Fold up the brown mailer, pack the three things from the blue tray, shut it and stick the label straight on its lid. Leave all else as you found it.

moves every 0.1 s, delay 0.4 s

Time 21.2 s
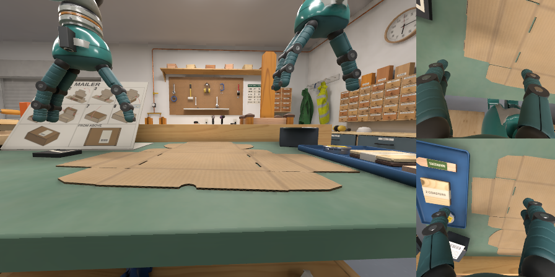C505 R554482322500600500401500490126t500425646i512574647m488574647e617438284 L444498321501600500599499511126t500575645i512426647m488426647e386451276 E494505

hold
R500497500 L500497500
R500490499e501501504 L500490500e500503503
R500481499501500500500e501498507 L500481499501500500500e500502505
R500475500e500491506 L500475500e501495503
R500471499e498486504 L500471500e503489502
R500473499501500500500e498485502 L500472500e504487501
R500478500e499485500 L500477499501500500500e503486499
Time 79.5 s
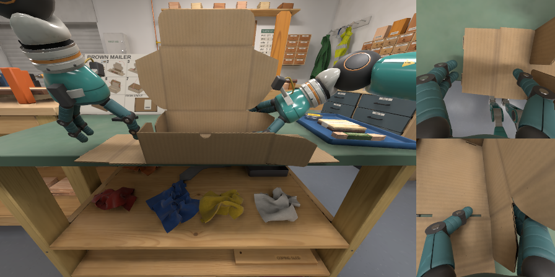C524 R531538346427561530505461592046t500468645i512531647m488531647e617508268 L445535326497592539600502502100t500559646i512442647m488442647e383492268 E500524

Rm500499500 L497504497500499497500t500490500i500509500m500509500
L493506491501498493500t500488500i500512500m500512500
Rt500488503 L488508485501497489500i500512500m500511500
L485509482501497486500t500494500i500512500m500512500
L483510480501496485500t500496500i500512500m500512500
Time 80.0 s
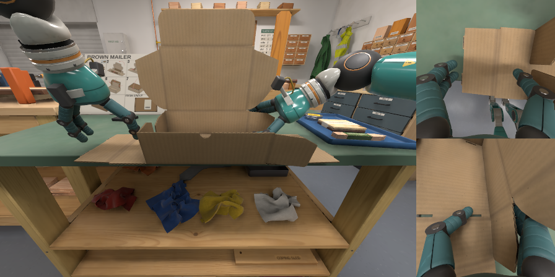C524 R531538345427561530505462592046t500468645i512531647m488532647e617508268 L445535326497592539600502502100t500559646i512442647m488442647e383492268 E500524

R499516500t500487502 L483509479502496485500t500496500i500512500m500512500
Rt500487502 L483508479502496485500t500494500i500505500m500510500
L484508480501496485500t500492500i500505500m500505500
L487506482501497486500t500490500i500504500m500504500
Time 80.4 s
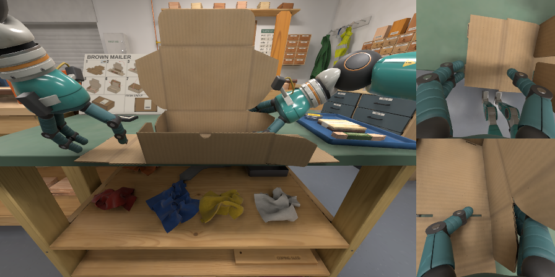C524 R531538345427561530505462592045t500469645i512531647m488531647e617508268 L441538320509591540599487506076t500548646i512455647m488454647e374491255 E500524

L489505484501497488500t500497499m500503499e493461472
L493503490501498492500t500489498i500511498m500511498
Lt500498500i500502500m500502500
L500501501500500499500t500489498i500507498m500506499
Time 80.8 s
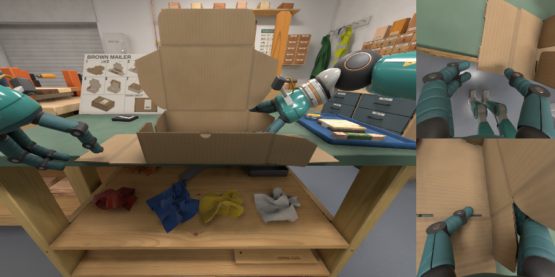C524 R531538345427562530505462592045t500469645i512532647m488531647e617508268 L435541310526586544593466512059t500542646i512465647m488466647e365481235 E500524

Lt500501501i500496501m500495501
hold
R499516501500501499500 L499510501i500495501
R499517501498501499500 L498523502
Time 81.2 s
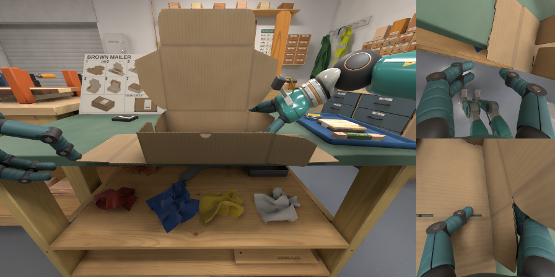C524 R531538345427562530505461592045t500469645i512532647m488531647e617508268 L432541305535582546588455514045t500534645i512472646m488472646e363469227 E500524

R499517501497500498500 L498533506
Rt500487501i500495498 L499538512
L500525516
L499502518
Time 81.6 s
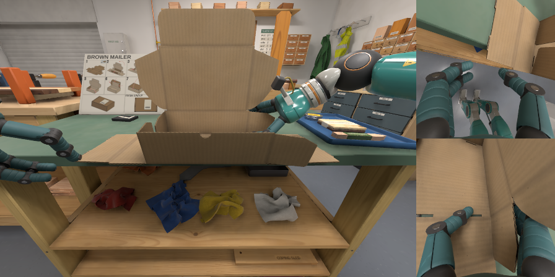C524 R531538345427562530505462592045t500469645i512532647m488531647e617508268 L432543305535581546588454514046t500532646i512470647m488469647e363470227 E500524

Rt500488502i500495499 L499480514
L500466505
Ri500495500 L505460500500500501500
L510460500500500502500
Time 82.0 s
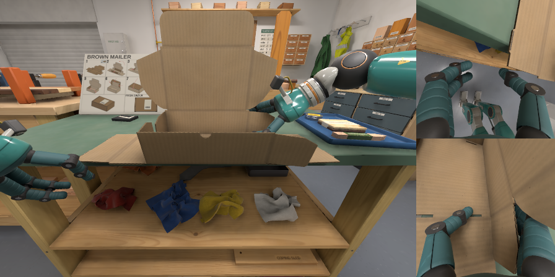C524 R531538346427563527505465594046t500468645i512532646m488531647e616507269 L431556309535581546588454513047t500533646i512468647m488468647e364486228 E500524

Rt500488503 L515463501500500503500
L519465500499499504500t500501499
Rt500488503 L523468500499499505500
Ri500494500 L527470500500500505500
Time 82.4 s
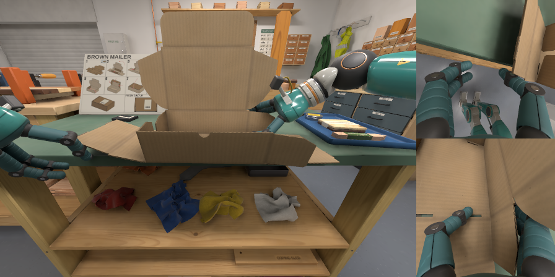C524 R531538346427563528505465593046t500468644i512532646m488531647e616507269 L431546312535581546588455513047t500533646i512468647m488468647e364478230 E500524

Rm500500499 L532475500500500505500
L536478500500499507500
L533482502499500507500t500502501
L525486507497502505500
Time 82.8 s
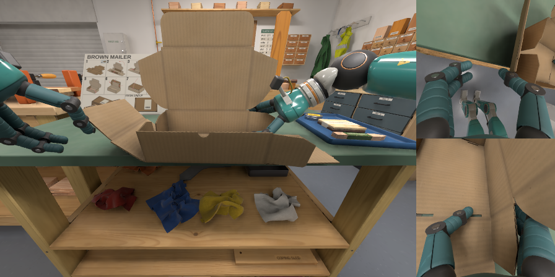C524 R531538346427562528505465593046t500469645i512532646m488531647e616507269 L438530311530583546590459514047t500532645i512468647m488468647e365476237 E500524

L512490513493507502500
Rm500501500 L501494520487513498500t500502501
Rm500501501 L503494518488510497500
L515494510492502499500
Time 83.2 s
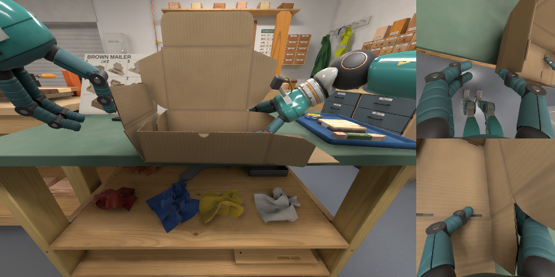C524 R531538346427563528505465593045t500469645i512532647m488531646e616507269 L451519311522586547594468514046t500532645i512468647m488468647e373483256 E500524

Rm500500501 L526496502495494502500
L529499497496488503500
L527503494495485503500
Rm500499500 L524508492492483503500
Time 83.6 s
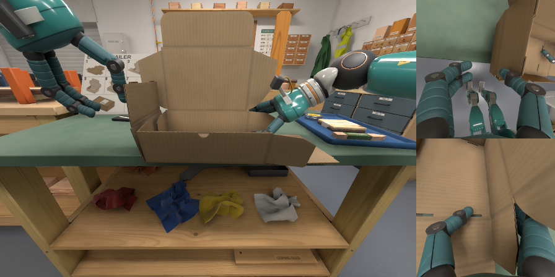C524 R531538346427563528505465593046t500469645i512532647m488532646e616507269 L456515317527591531595470506048t500534646i512468647m488468647e378483264 E500524

Rt500488502i500493499 L520513492491483501500t500503500
Rm500498500 L516517492491483499500
L510520492491483497500t500503500
L505521493491483496500
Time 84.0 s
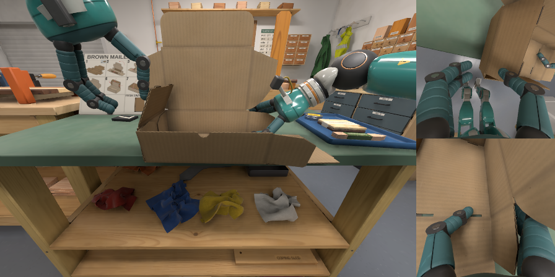C524 R531538346427563527505465594046t500469645i512532647m488532647e616507269 L467514316519594527594474522046t500531646i512468647m488468647e389483277 E500524

L500518495493486496500
L495514498496492497500
L494509500t500498500
L496505501499499500500t500497500
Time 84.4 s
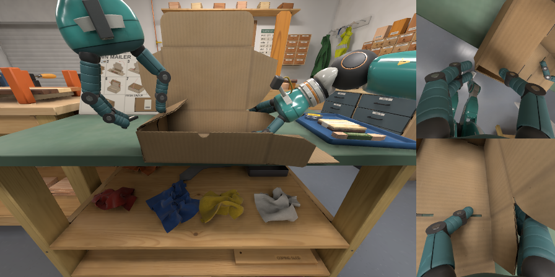C524 R531538346427562527505465594046t500469645i512532647m488531647e616507269 L473520312514597519585478548048t500534645i512468647m488468647e397487282 E500524

Lt500496500
Lt500495500
Lt500497500i500501500m500501500
L500502502t500490500i500509500m500509500
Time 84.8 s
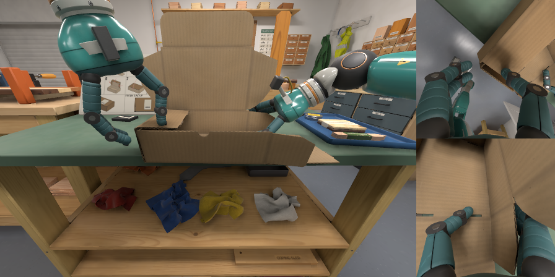C524 R531538346427562527505465593045t500469645i512532647m488531647e616507269 L473525310517597515576478561051t500537646i512468647m488468647e395491280 E500524

Rm500500499 L501502504t500487500i500512500m500512500
L502502506i500512500m500512500
L502503506500501501500t500486499i500505500m500505500
Ri500493498m500501500 L501503506t500492499i500505500m500505500
L501504507499501501500t500492499i500501500
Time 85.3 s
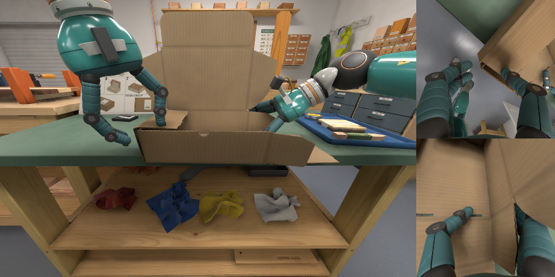C524 R531538346427562527505465593045t500469645i512532647m488531647e616507269 L473525310517597515575478562049t500536646i512470647m488470647e395491280 E500524

Rm500501501 L500506507t500497499i500502499m500501500
L499508506t500488496i500511497m500507498
Rt500487502 L496511506t500479492i500519494m500513495
L494513507t500474488i500523492m500517492
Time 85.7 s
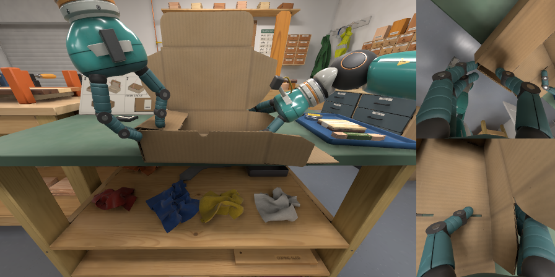C524 R531538346427562528505465593045t500469645i512532647m488531646e616507269 L474525311517597515576477561030t500526647i512478647m488480647e397491281 E500524

Ri500493499m500499500 L494513508t500478490m500513494
L495514508t500486494i500518495m500507498
L496517507t500492497i500513497m500499501
L496521507t500495499i500511499m500496503
